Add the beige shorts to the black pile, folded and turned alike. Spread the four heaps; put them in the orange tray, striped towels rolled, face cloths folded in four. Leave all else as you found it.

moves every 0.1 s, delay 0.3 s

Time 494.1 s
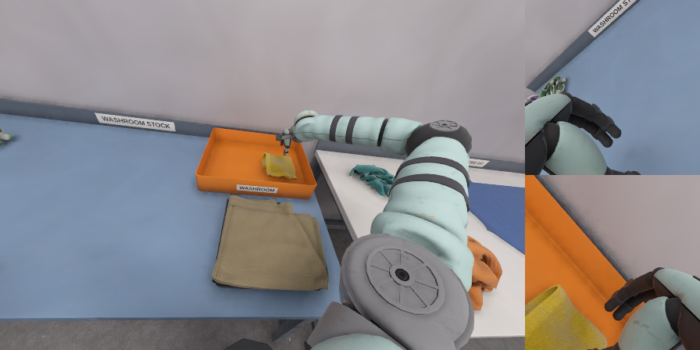C540 R536596405499598519492481598043t513512604i517567605m504567605e589534322 L382586274500600500546500411038t513486604i518436605m503436605e383545179 E457532

R503522517508502501500
R501516507e489510508
R500513502e490507507
R500512501
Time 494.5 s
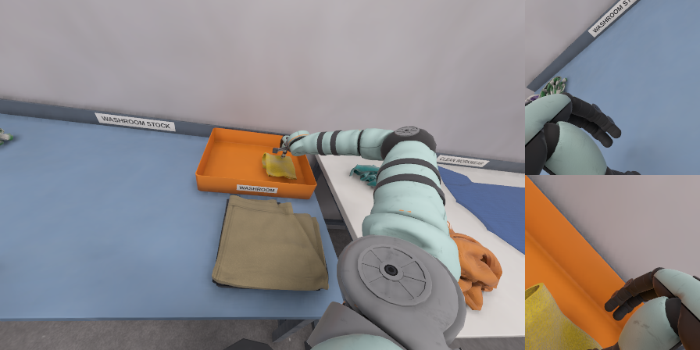C540 R538608418498594535496465594043t513512604i517567605m504567605e583540329 L382586274500600500546500411038t513486604i518436605m503436605e383545179 E457532

R500509501
R500505501
R500503500
R500502500
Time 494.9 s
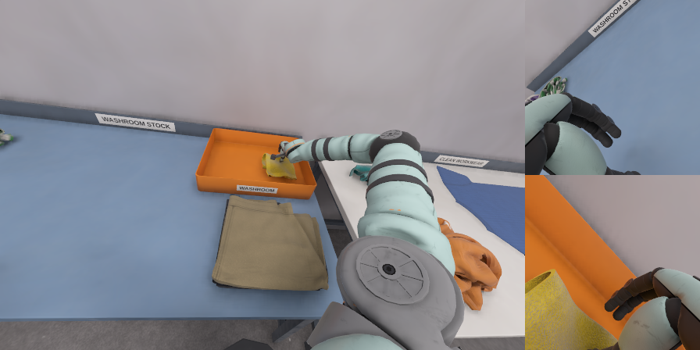C540 R537615420498593537497463593043t513512604i517567605m504567605e580544331 L382586274500600500546500411038t513486604i518436605m503436605e383546179 E457532

R500500503
R500499506
R500499507
R500498507
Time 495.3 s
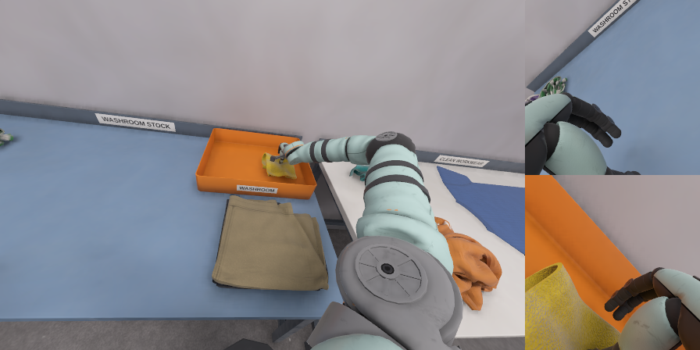C540 R538617420498593537497463593043t513512604i517567605m504567605e579546332 L382586274500600500546500411038t513486604i518436605m503436605e383546179 E457532

R500498507
R500498507
R500498507
R500499506
